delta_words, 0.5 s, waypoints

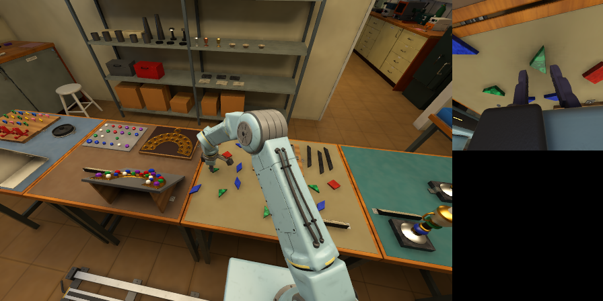R -68 661 539, 1 100 0, 14 0 99, 34. Base. Camera 703, 0 71 71, 100 0 0

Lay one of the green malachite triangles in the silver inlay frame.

R right 1 down 22 away 3 tipaway 0 B500500500
